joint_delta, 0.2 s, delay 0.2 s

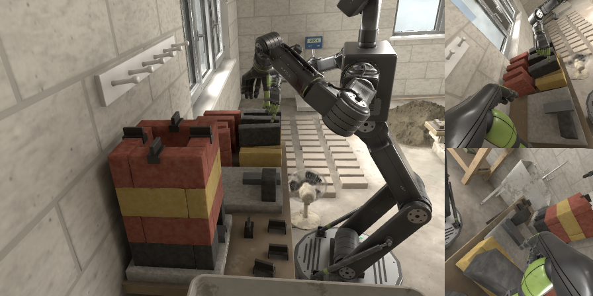R joints 57 51 -63 117 92 -64 -54, 395 -102 240, 24 8 -97, -27 96 1, 59, tips 15 -4 124, 15 98 126, 7 43 74, -10 40 66, -22 39 59. L joints 91 84 -59 117 117 -82 -16, 355 300 457, 1 -1 -100, -57 82 -1, 96, tips 15 12 123, 21 -106 124, 4 -106 125, -13 -107 122, -28 -104 102. Torso joints 458. Base. Camera 119 1354 813, 31 -84 -44, -95 -31 -7

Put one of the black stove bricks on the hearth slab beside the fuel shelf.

R496497498496494506495484t501511500i500491500m500500499r500500499l500500500 B500500500
